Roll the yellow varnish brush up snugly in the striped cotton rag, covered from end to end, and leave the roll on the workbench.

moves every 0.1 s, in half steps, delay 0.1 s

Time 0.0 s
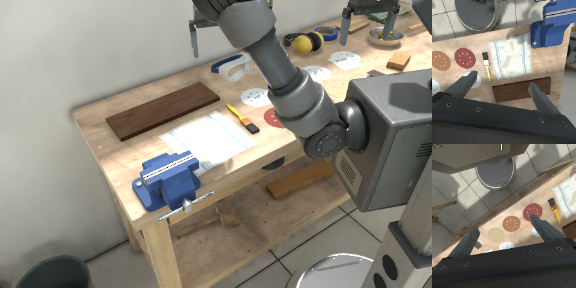C541 R594606472500600500402500482110e657544470 L496608467500600500402500482110e501545404

hold
B500500503
B501500509
B502500519
B503500529
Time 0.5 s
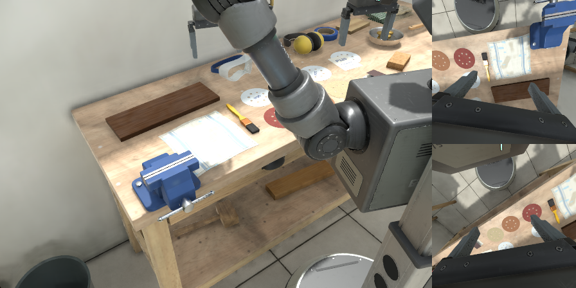C541 R592606471500600500402500479110e655544471 L494607465500600500402500479110e501545401

R497500499 L497500499 B504500538
L498500496 B505500546
B505500554
L499500498 B506500561
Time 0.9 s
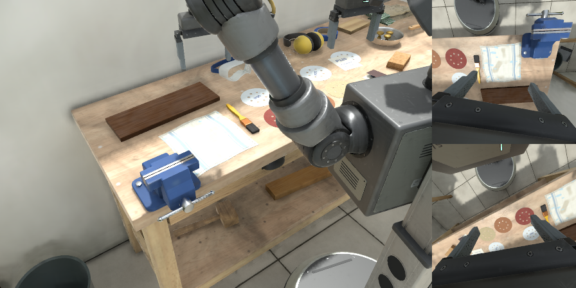C541 R583606470500600500405500468110e648544476 L487608451500600500405500468110e500545392

B507500567
L499500498 B507500571
B508501576
R499500498 B508501580
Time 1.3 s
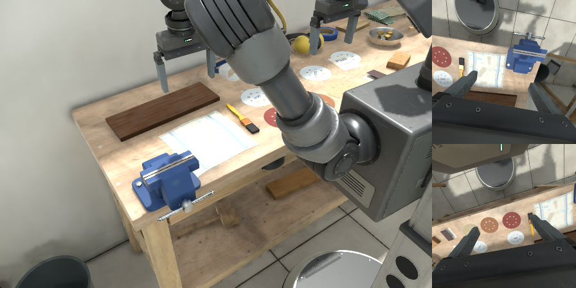C541 R566606462500600500415500447110e626544484 L476608422500600500415500447110e504545365

B508501580
B508501581
B508501580
B508501579
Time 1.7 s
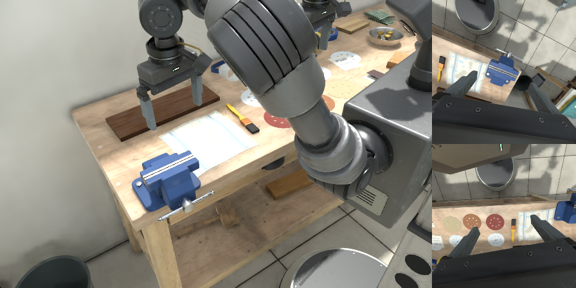C541 R552606452500600500429500430110e609544486 L473608394500600500429500430110e511545347

B508501575
B507501572
B507501567
B506501561
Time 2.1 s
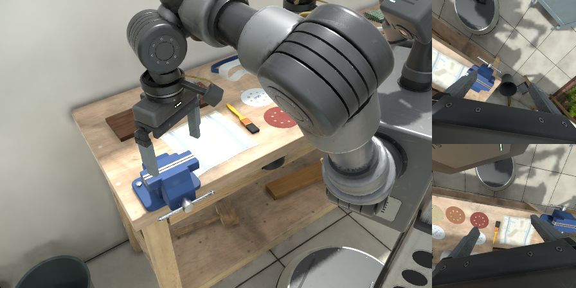C541 R540606439500600500446500416110e587544485 L477608364500600500446500416110e525545327

B505500554
B505500546
B504500539
L499500503 B503500530
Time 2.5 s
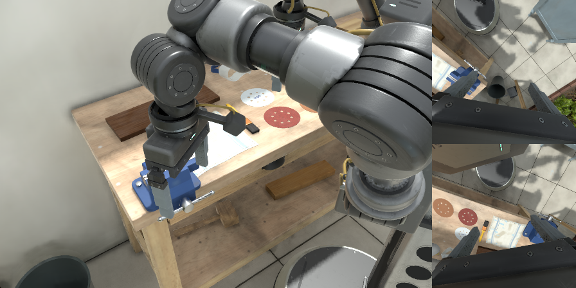C541 R534606428500600500460500408110e572544480 L483607344500600500460500408110e537545314

R502500504 B502500520
B501500511
L500498504
hold
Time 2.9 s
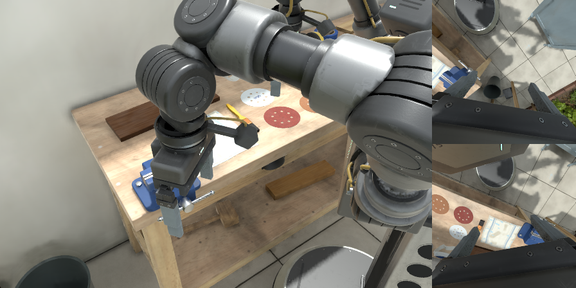C541 R533606425500600500465500406110e566544478 L486608338500600500465500406110e543545310

hold
hold
hold
R498508510500514500494e500500511 L499502503500504500492
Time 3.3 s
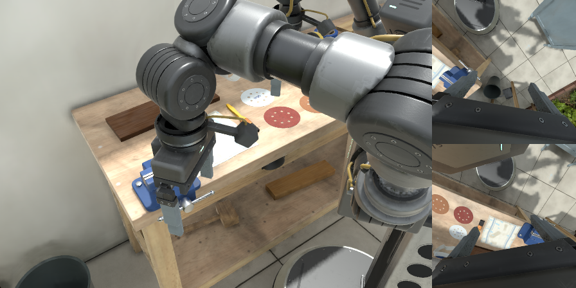C541 R533606425500600500465500406110e567544478 L486607339500600500465500406110e542545310

R494518522500532500488e502500525 L500504504500508500483
R490530539500556500500e506500541 L497508508500512500500
R489538550500574500487e512500549 L495512509500516500492
R485546558500586500500e508504555 L495516509500520500500
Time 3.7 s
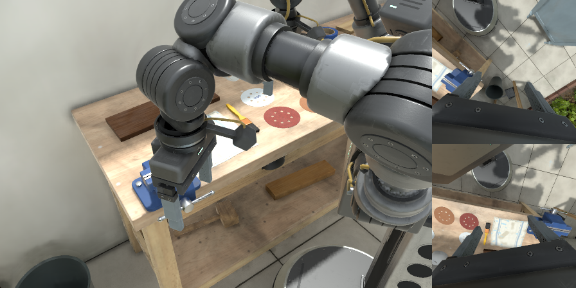C541 R531611430500600500440501420092e567544483 L485609340500600500459500409086e542545310

R486548560500590500495e491516560 L495516509500520500491
R486550560500594500500e488520559 L493516509500520500500
R484552559500594500493e486524556 L493516509500520500492
R484552559500594500500e482530555 L496514510500522500500
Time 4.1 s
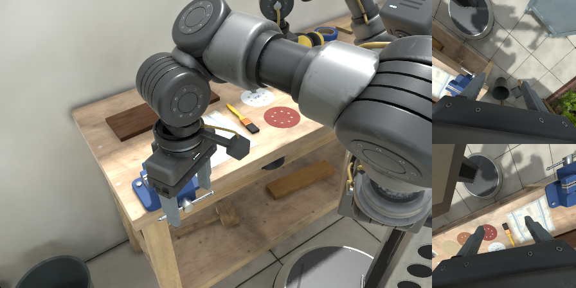C541 R528622444501600500402501481080e566548497 L484613342500600500445500417068e539546310

R487552557500592500495e476536558 L496514510500522500492
R487552557501594502500 L495514509500522500500
R485554558501594502493e484534550 L493516509500520500491
R485556556500594500500e487532547 L493516509500520500500
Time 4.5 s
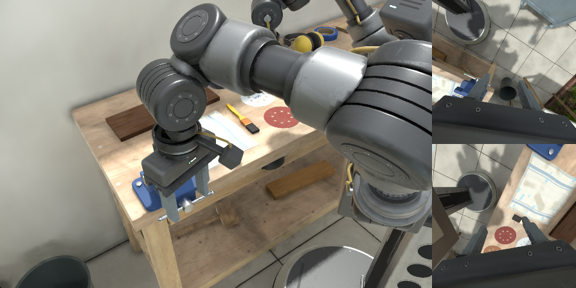C541 R525633456500600500411500546068e561555508 L482616344500600500432500426051e537547310

R486556556500594500495e487536547 L495516509500522500492
R488556553500592500500 L496514510501522502500
R488558553500592500493e487540542 L496514510501520502491
R488558553500592500500e497526534 L493514509500520500500
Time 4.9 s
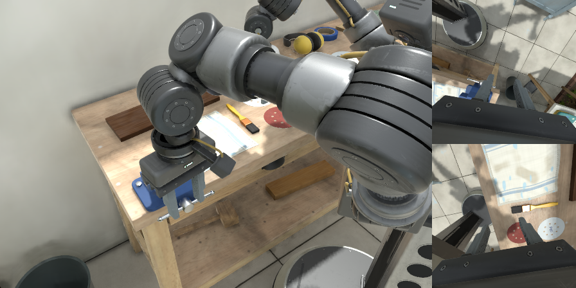C541 R522644466500600500452501588056e559561515 L481619345500600500423500436036e536548310

R487558551501592502495e496526532 L495516509500520500492
R489560550501594502500e491536534 L495516509500520500500
R490562548500594500500e487546536 L495516509500522500500
R489564546500594500500e487550536 L493514509500522500500
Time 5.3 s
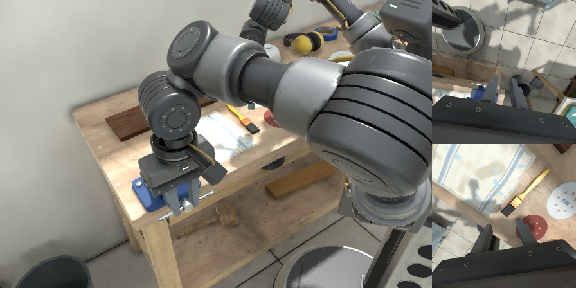C541 R520658478500600500525500597051e557570525 L480622347500600500413500450026e533548310

R488564544500592500500e488550533 L494514511500520500500
R489560541500586500500 L496514510500518500500e483510496
R491554534500576500500 L496512506500518500500e482514493
R495542524500558500500 L497510503502514499500
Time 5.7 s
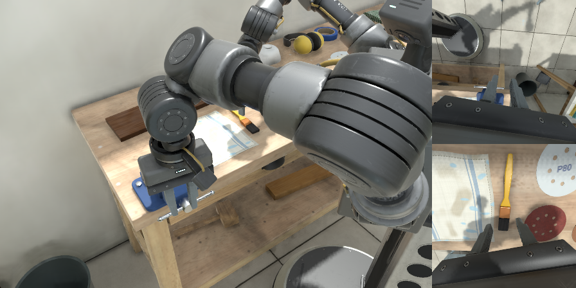C541 R517670486500600499576500565051e554580531 L479625349500600500407500463026e530550310

R497530514502540499500 L497506503502508499500
R499514509501522502500 L499502503500504500500
R500504504
R501500502500502500500
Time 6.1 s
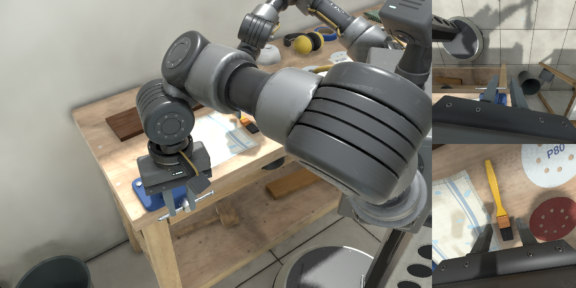C541 R517675488500600500587500549051e554584533 L478626350500600500406500467026e529551310

L502500499
hold
hold
R500500500
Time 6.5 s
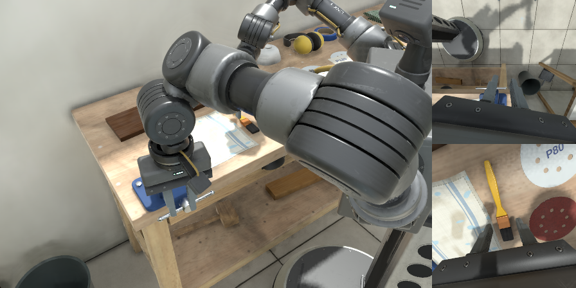C541 R517675488500600500587500549051e554584533 L479626350500600500406500466026e529551310

L501500502
R500502500e498498501 Le497496497
Re496496500 L500502500e493494494
Re492494501 Le492490492
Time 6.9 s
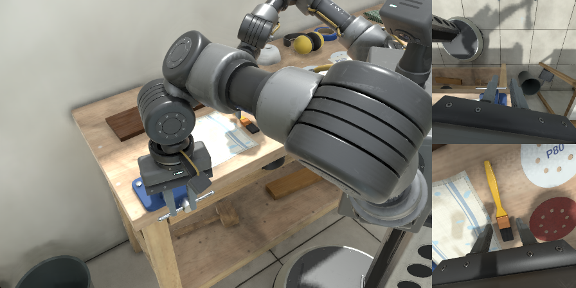C541 R517675488500600500587500549051e553584533 L479626350500600500406500466026e529551310

Re490492502 Le490486491
Re490490502 Le486482488
Re488488503 Le484482487
Re487488501 Le482480488
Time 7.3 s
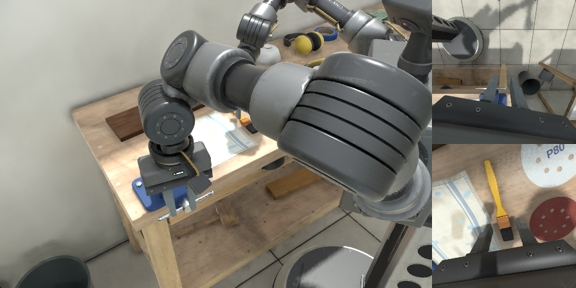C541 R517675488500600500587500549051e552582533 L479626350500600500406500466026e527548308

Re486488502 Le482478488
Re486488502 Le483476490
Re487488501 Le481476491
Re487486501 Le482476493
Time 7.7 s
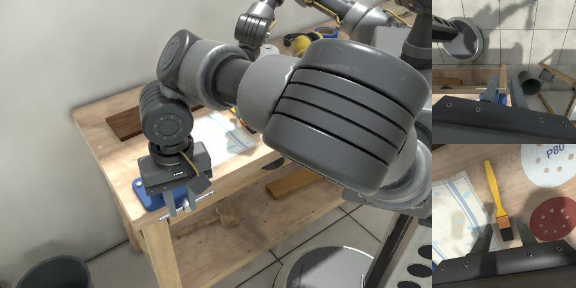C541 R517675488500600500587500549051e549579534 L479626350500600500406500466026e523543306

Re487488501 Le482476493
Re489488500 Le482476493
Re489490500 Le482480494
Re491490499 L500498500e485482495
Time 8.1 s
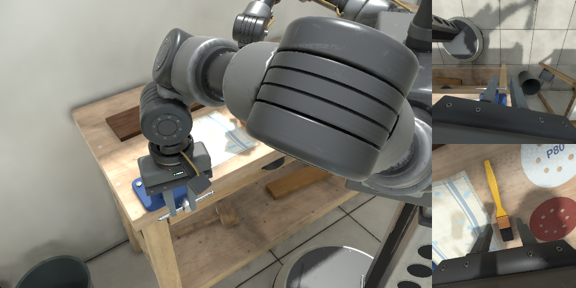C541 R517675488500600500587500549051e546576534 L479626350500600500406500466026e518537304

Re494492500 Le488484496
R500498500e496492500 Le490488498
hold
Re500496500 Le497494499
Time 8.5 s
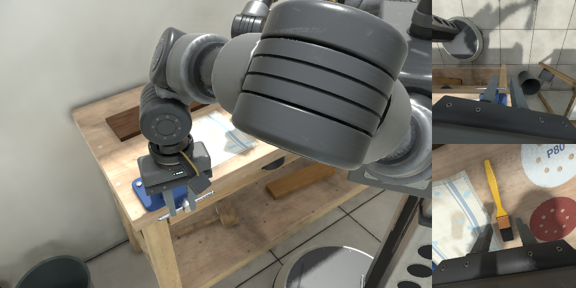C541 R517675488500600500587500549051e545575533 L479626350500600500406500466026e516535304

hold
hold
hold
hold
hold
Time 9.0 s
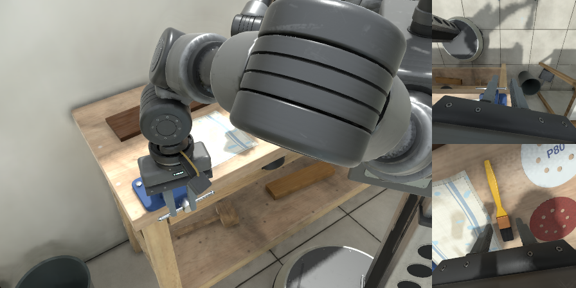C541 R517675488500600500587500549051e544575533 L479626350500600500406500466026e516534304

hold
L500500500
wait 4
L501498497
L501498491503500501500e511498491
L502496484505500502500e518500481
L501494478507500501500e523506471
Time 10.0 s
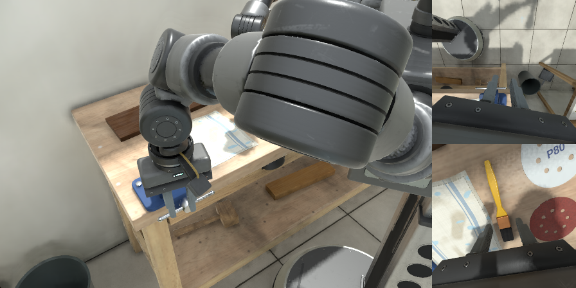C541 R517675488500600500587500549051e544575533 L479626348500600502406500466026e518534302

L504492472508500503500e526512463
L505494470510500504500e531516455
R500498500 L507496469512500504500e535522449
L508500468514500503500e538528445
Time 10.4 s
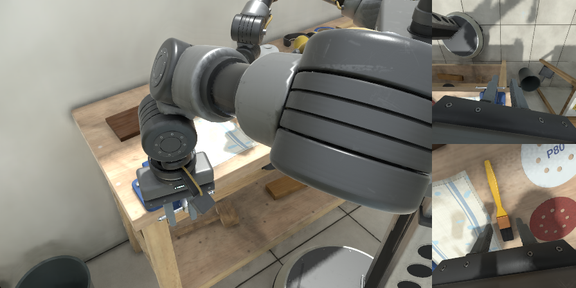C541 R517675488500600500587500549051e544575533 L479625342497600509406500467026e524537293

L511504469517502504500e541536442
L513506473519504505500e542544439
L513512479522508506500e541556437
L514516488524510505500e537566439
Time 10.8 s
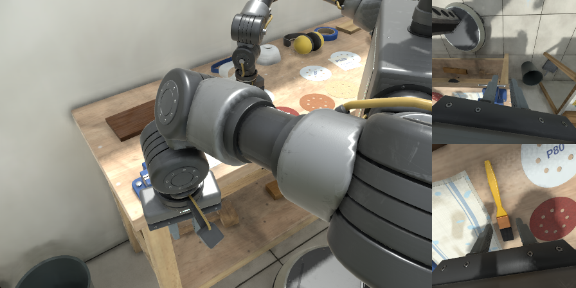C541 R517675488500600500587500549051e544575533 L481626337495598521405502468026e531544283

L514520496524512505500e531574444
L514524507526516506500e524582449
L514528522529520507500
L514526538530524509500
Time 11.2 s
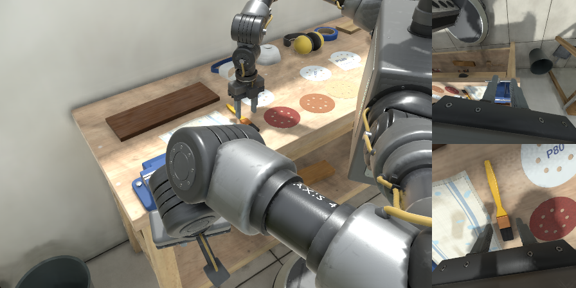C541 R517674488500600500587500549051e544574533 L485631338494591542402502481026e538564269

L513526551531528511500e497600473
L512522564529532512500e480604484
L511518578530538514500e465606495
L514512590529542516500e454598509
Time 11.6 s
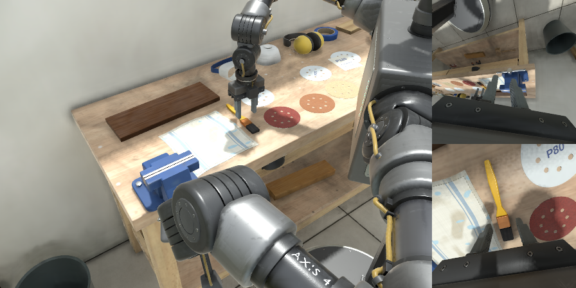C541 R517675488500600500587500549051e544575533 L487635348498581559400497500026e537580265

L516504600529544518500e446592521
L518496605527546519500e436582533
L522490610525550522500e422564546
L528484612522554526500e416546557
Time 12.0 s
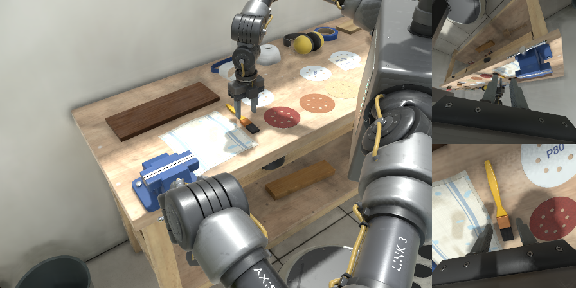C541 R517675488500600500587500549051e544575533 L490636369510568573407481530026e525599269

L532478608520554526500e415536566
L539474603518554527500e414522573
L544474594514554529500e417502576
L547474587511552530500e424488577
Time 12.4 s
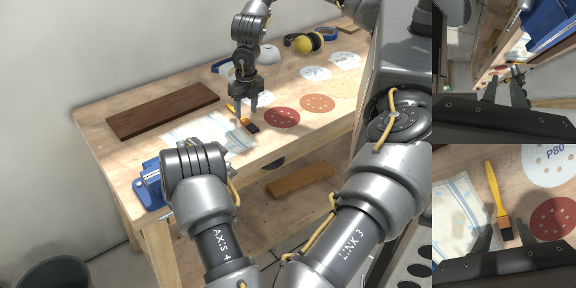C541 R517675488500600500587500549051e544575533 L499631393529561574434457562026e503607287

L545476577509550531500e427476580
L546478568506550530500e438466580
L543482556503546529500e443454576
L542486548501542528500e456452575
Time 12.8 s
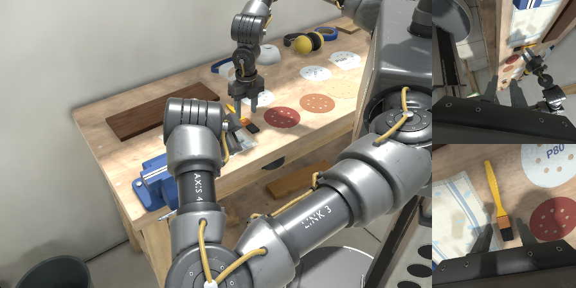C541 R517675488500600500587500549051e544575533 L508627408540566564471443577026e489600304

L538488538500540526500e462450570
L535492531499536524500e471450564
L530494524499532522500e478450555
L526496520496528521500e480450552
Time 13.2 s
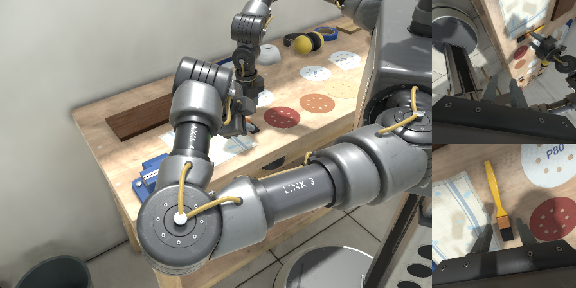C541 R517675488500600500587500549051e544574533 L515625415543574553502441581026e483589317

L521498513497524519500e490454543
L515498511498520516500e493460535
L513500505496514512500e495472528
L508500503497510508500e496480521
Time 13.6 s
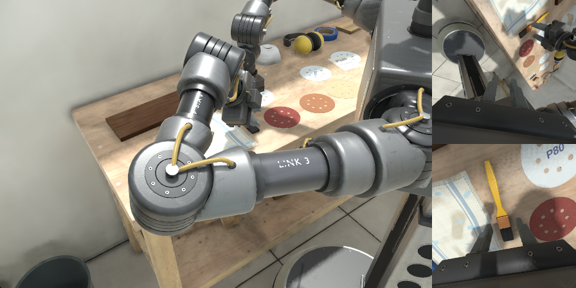C541 R517675488500600500587500549051e544575533 L519625417541579545519444580026e481583323

L505500502500506504500
L503500501501504502500
hold
hold
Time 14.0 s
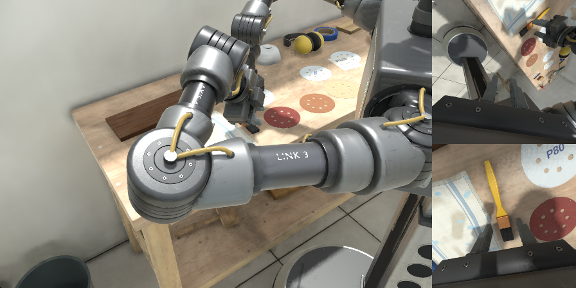C541 R517675488500600500587500549051e544575533 L519625417541581543525445580026e481580326

R501508493500500500494 L482510514496506506500
R503518486 L460522530493512514500
R502530488500498500500 L435538547487520521500
R500534496 L419550556483526527500e492458605
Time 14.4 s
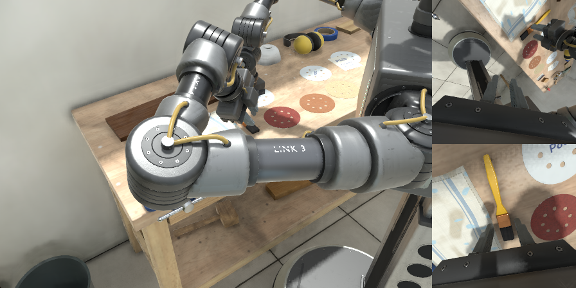C541 R517678486500600500587500549045e543577532 L512629422537586536535451580026e479578336

R502528499 L414558558483530531500e502442612
R502518499501498502474 L415560551483530531500e511438610
R502508499 L415560545483532533500e514456611
R501500497500500500500 L416562537483530533500e516476606
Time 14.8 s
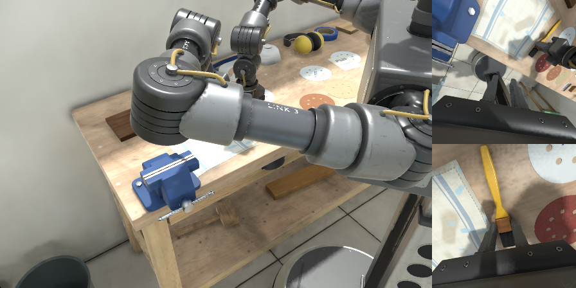C541 R517682486500600500586500550029e542580531 L495641433525595517561471574026e480568359

R499492498 L416566533483530533500
R496482500 L417568530483530531500
R492474497 L420572527486526528500
R491470493 L427572522489522524500
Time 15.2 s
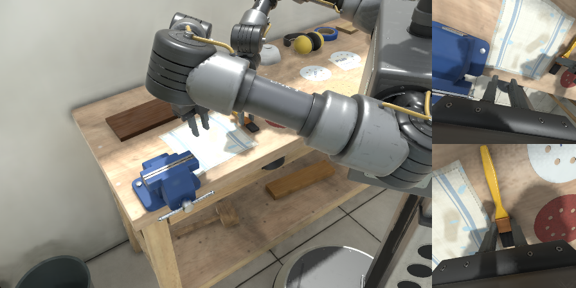C541 R516679486500600500587500550029e542578531 L478655440507600503579493562026e483569379

R492480492 L451550512494514516500
R496490495 L476524506
R499496498
L500500500
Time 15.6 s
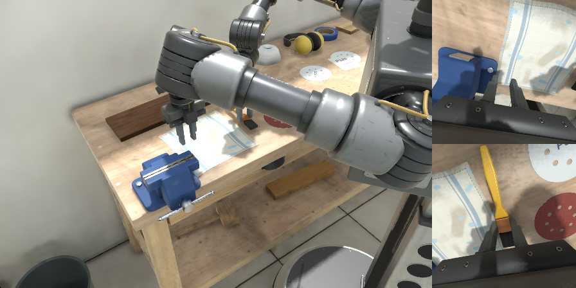C541 R515676485500600500587500550029e542576531 L471662441500600499582500557026e484572385

hold
hold
hold
R487496484500498500500
R472492469500496500500
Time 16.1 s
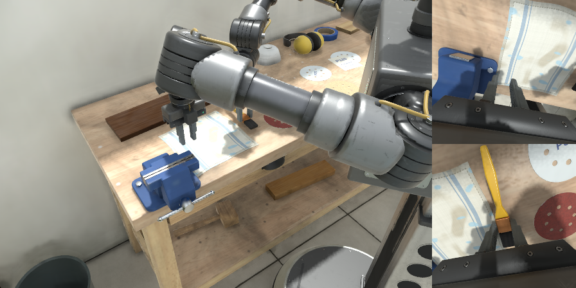C541 R515676485500600500587500550029e541576530 L471662441500600500582500557026e484572385

R454492452500496500500
R443494442500494500500
R439500437501494502500e459500428
R443508442501494502500
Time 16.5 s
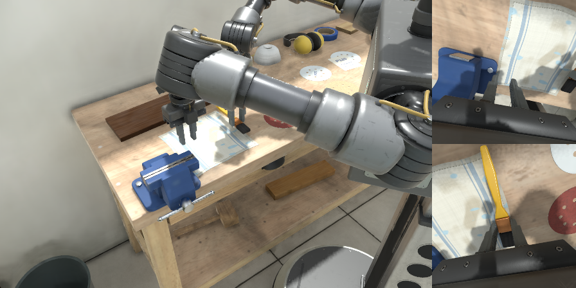C541 R507675476501600500585500553029e536576521 L471662441500600500582500557026e484572385

R457520453501494502500
R469530467
R482530484498498501500
R493524494498498501514
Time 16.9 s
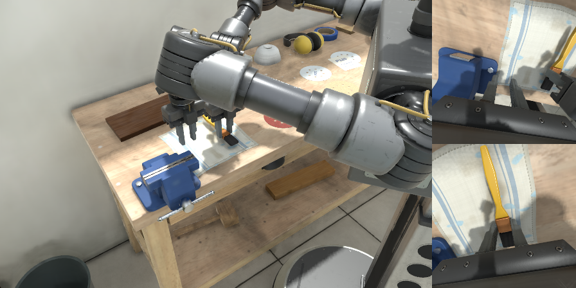C541 R497679466500600501583500556029e529579509 L471662441500600500582500557026e484572385

R499514498500498500513
hold
hold
R501496502
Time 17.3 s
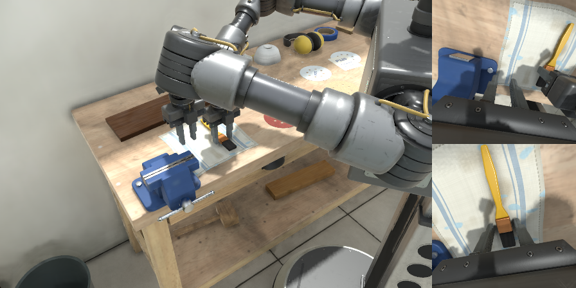C541 R496682465500600500582500557042e528582508 L471662441500600500582500557026e484572385

R499482509
R499468522 L503500503
R496464552 L524504505
R496472578500500500495 L550510511
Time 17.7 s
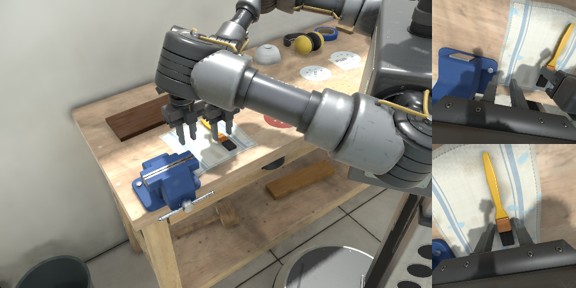C541 R496678468500600500582500557042e530578512 L472662442500600500582500557026e484572385

R493484596 L585518523
R493498598500500500490e531490554 L612526535
R494506594e529494549 L629536550
R494508585500500500494 L629540559
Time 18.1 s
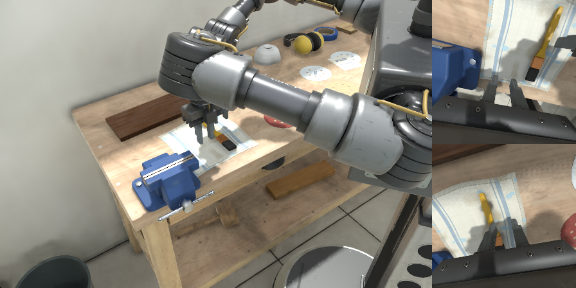C541 R495675487500600500582500557032e537576523 L491667447500600500582501557026e486576393

R495506565 L615540567
R496506543 L597540566
R498504520 L570532553
L546522537
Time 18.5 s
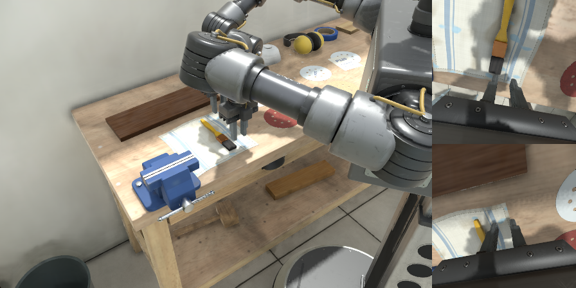C541 R494677499500600500582500557026e539577527 L511674459500600499582501557026e493582406

L522510521
L508504510
hold
hold
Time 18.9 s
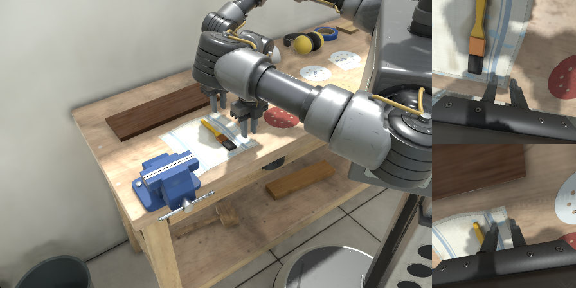C541 R494677500500600500582500557026e540577528 L517677464500600499582500557026e497585412

hold
R500512500 L502514499
R499526498 L503526501
R499530498 L503530503500498500500
